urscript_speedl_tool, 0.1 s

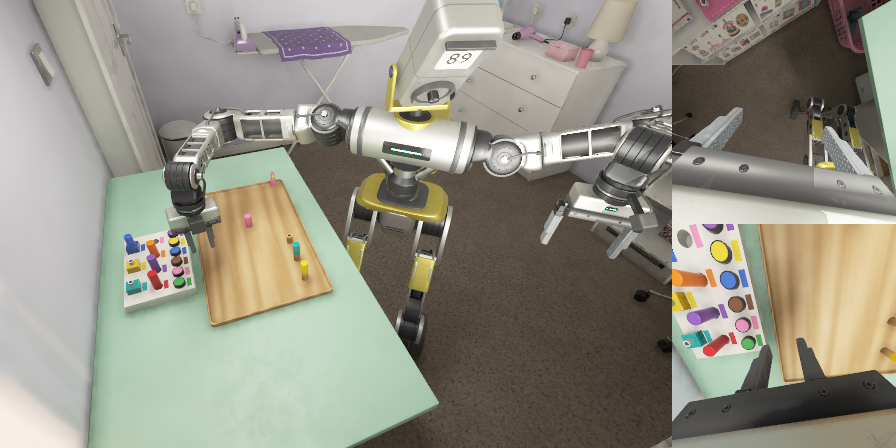R -318 654 638, -1 100 0, 89 1 46, 35. L 488 484 495, 0 100 0, -95 0 30, 110. Base. Camera 781, 2 67 74, 100 -3 0

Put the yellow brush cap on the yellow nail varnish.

speedl(in_tool([-0.111, 0.207, 0.002, 0.00, 0.01, -0.12]), a=5) # right
rq_move(174) # right
speedl(in_tool([0.000, 0.000, 0.000, 0.00, 0.00, 0.00]), a=5) # left
rq_move(0) # left
set_base([0.000, 0.000, 0.00])
